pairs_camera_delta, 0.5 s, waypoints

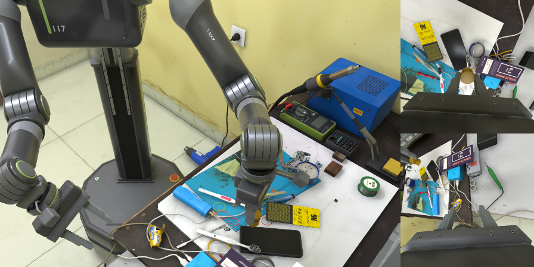R -226 213 777, 59 59 54, -57 79 -24, 56. L 121 179 805, 3 78 63, -49 56 -67, 32. Camera 836, 0 -72 -69

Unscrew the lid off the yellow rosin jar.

R: position x=+18 y=+6 z=-10 rotation rx=-21.1 ry=+7.7 rz=-22.9 | L: position x=-164 y=+34 z=-56 rotation rx=+0.1 ry=+25.1 rz=+21.9 grip=-32
